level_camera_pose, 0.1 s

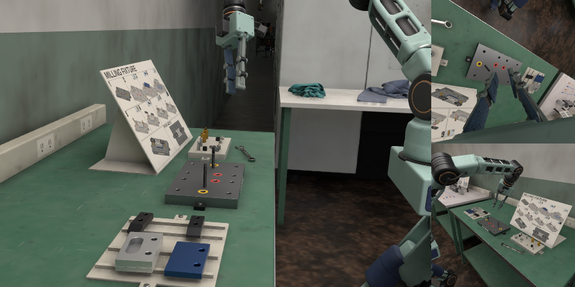R 56 147 1204, 3 87 -49, 57 -42 -71, 26. Base. Camera 387, 1 25 97, 100 -3 0
R514537551503587451557458429026 B500500500

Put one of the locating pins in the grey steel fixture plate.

R511539556499592462578477441026
